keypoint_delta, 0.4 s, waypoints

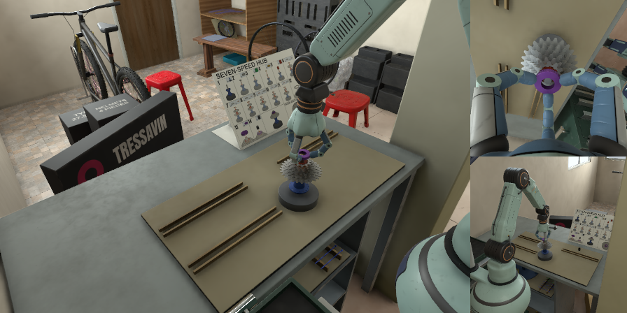R 160 501 691, -3 100 3, 43 4 -90, 34, tips 0 -29 132, 23 14 132, -18 9 132. Base. Camera 1490, -3 58 81, 100 4 0

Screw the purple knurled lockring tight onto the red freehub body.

R499509500507501487495500513t500515491i480488487m520493485
